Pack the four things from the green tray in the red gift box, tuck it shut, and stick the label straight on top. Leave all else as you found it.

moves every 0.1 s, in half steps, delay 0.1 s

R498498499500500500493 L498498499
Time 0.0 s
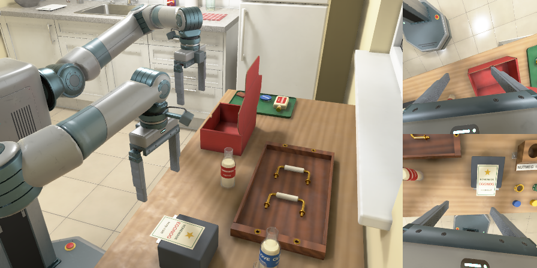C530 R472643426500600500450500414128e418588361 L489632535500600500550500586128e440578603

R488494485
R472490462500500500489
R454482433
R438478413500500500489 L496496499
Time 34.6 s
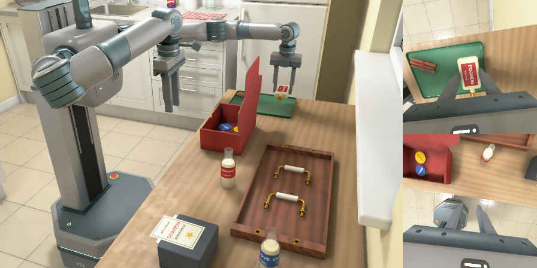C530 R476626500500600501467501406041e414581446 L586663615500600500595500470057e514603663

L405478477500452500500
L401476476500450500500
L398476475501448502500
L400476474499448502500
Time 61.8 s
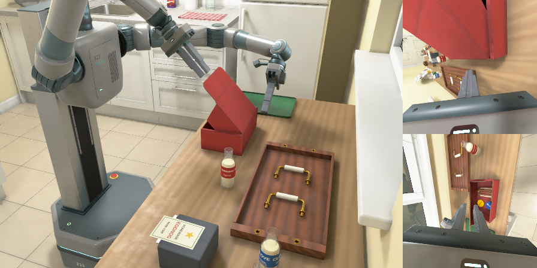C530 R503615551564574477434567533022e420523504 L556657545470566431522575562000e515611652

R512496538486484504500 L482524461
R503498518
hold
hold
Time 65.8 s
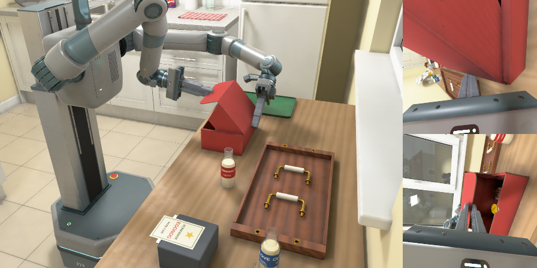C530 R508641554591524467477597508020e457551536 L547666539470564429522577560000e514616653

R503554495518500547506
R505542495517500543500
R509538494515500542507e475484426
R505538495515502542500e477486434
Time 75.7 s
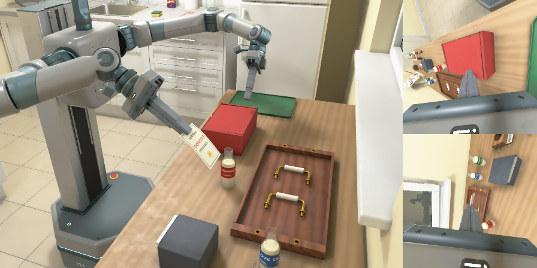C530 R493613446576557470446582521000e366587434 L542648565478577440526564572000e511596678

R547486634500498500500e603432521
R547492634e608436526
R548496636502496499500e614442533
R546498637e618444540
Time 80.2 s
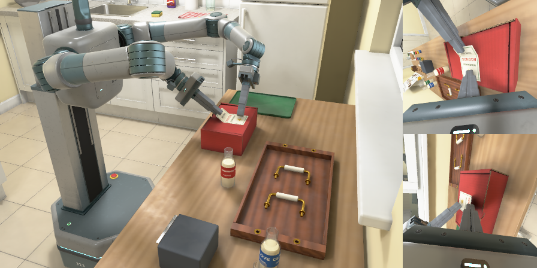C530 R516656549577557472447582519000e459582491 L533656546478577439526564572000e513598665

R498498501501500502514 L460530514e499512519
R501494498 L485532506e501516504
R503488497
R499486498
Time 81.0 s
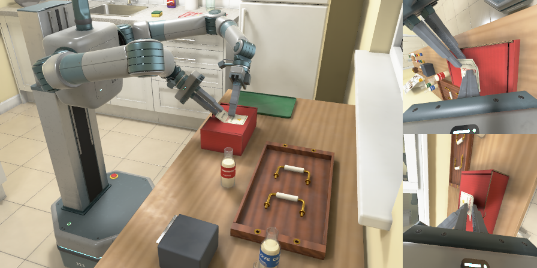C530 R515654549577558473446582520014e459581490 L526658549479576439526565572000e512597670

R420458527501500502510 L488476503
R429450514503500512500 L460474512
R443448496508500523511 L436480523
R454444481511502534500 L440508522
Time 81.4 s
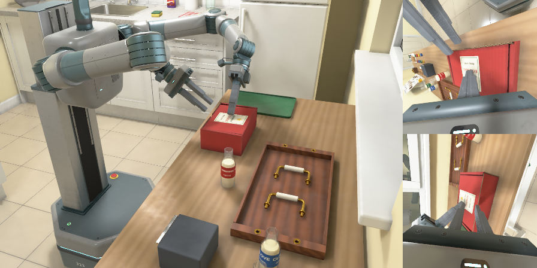C530 R504649553576559473445581520030e459575494 L524656549478577439526564572000e512595671

R458444474514502540509 L462530512
R462444475514500540500 L484532502
R466450480515500535500 L494518500
R476464488510500524500 L498484501
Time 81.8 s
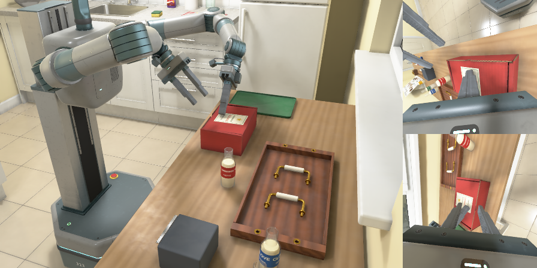C530 R496639549561576478428565526050e447566481 L517658552479576439526564572000e511596675

L499460502502500499510e497476497
R493494498502500506500 L509444518e493472512
L520436536500500500526e490474525
L532434560e485484547
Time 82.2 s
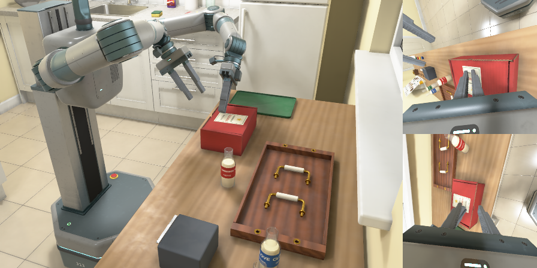C530 R494636548554582481423557528050e445565479 L517653553479577440526564572024e510592677

R498498501 L542428574500502500516e483488554
L546424583e481486554
L546424583500500500508e481486553
L541432572500500500500e484488541
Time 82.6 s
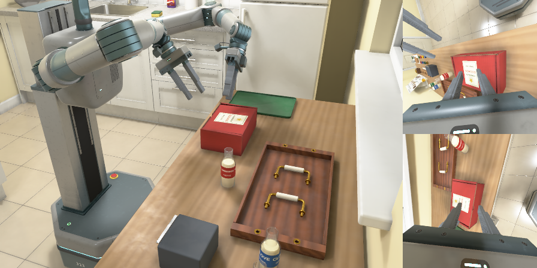C530 R494636548554582480423557528050e445565479 L523643563479577440526564572042e508590684

L532446558e487488530
L520464536
L509482518
hold
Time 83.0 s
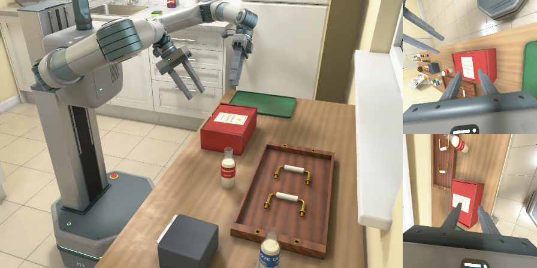C530 R494636548554582480423557528050e445565479 L530633574478577439526564572050e505587691

R498498499
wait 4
R497500497 L497498497
R495500495 L497498495
hold
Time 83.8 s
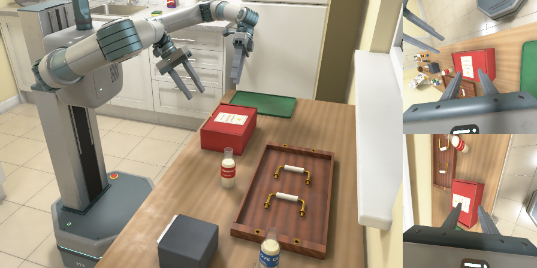C530 R494636548554582480423557528050e445565479 L530633575478577440526564572050e505587691

hold
hold
R498498501
hold
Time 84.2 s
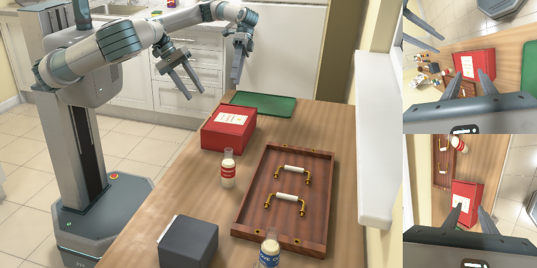C530 R493636547554582480423557528050e444565478 L530633574478577440526564572050e505587691

hold
hold
hold
hold
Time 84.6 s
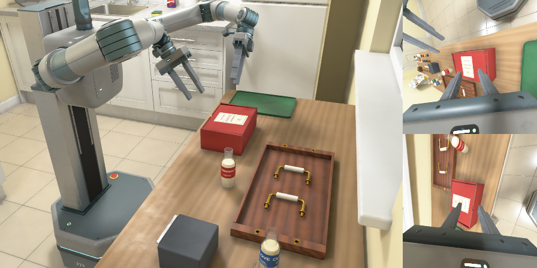C530 R494636547554582480423557528050e444565478 L530633574478577440526564572050e505587691

hold
hold
hold
hold
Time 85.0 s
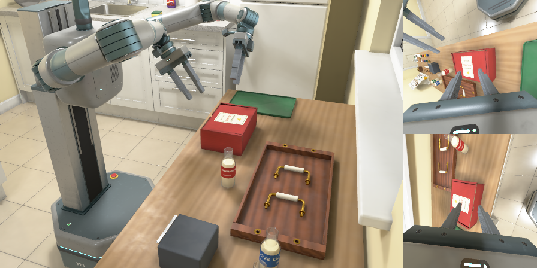C530 R494636547554582480423557528050e444565478 L530633574478577440526564572050e505587691

done
